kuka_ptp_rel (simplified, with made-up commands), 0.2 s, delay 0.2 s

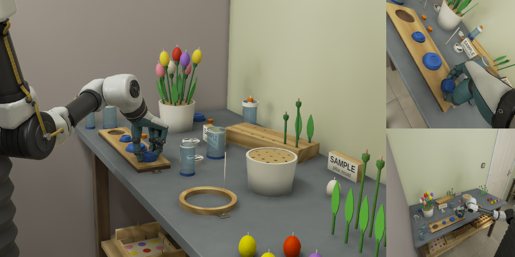R joints 10 2 90 -9 -64 17, 500 -273 31, -1 -1 -100, 96 -26 0, 39, tips 15 20 124, 23 73 125, 6 74 125, -10 42 56, -22 42 51. Torso joints 443. Base. Camera -781 -861 523, 90 32 -29, 34 -94 1

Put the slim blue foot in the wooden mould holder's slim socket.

PTP_REL {A1 -0.13, A2 0.11, A3 0.09, A4 0.11, A5 0.04, A6 0.01}
GRIP(40.8)
SET_thumb({thumb_x 0.0, thumb_y -8.1, thumb_z 1.0})
SET_index({index_x 0.0, index_y 4.0, index_z 0.0})
SET_middle({middle_x 0.0, middle_y 5.1, middle_z 1.0})
